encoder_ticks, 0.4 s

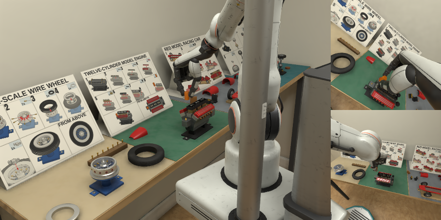R joints 33 -10 130 33 50 -92, 487 -127 200, 4 1 -100, 95 29 4, 4, tips 22 48 176, 23 84 178, 9 64 89, -14 61 80, -31 60 72. Torso joints 527. Base. Camera -469 675 641, 75 -54 -38, -60 -80 -5
2420,1929,3525,2418,2612,997,4,22,48,176,23,84,178,9,64,89,-14,61,80,-31,60,72,527,0,0,2048

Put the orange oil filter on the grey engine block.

2399,1972,3602,2576,2486,921,0,23,66,171,25,67,172,9,64,89,-15,61,80,-31,60,72,527,0,0,2048
